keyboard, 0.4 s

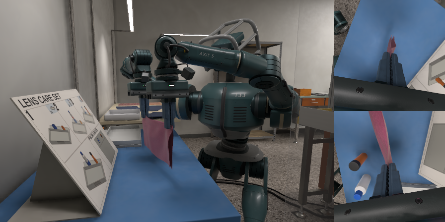R -83 127 751, 3 100 -6, -91 0 -42, 2. L 6 123 559, 4 100 -8, -90 0 -43, 2. Base. Camera 296, 0 15 99, 100 1 0

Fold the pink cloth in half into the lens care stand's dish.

R> x2 L> x2 B 0 -2 -1.7
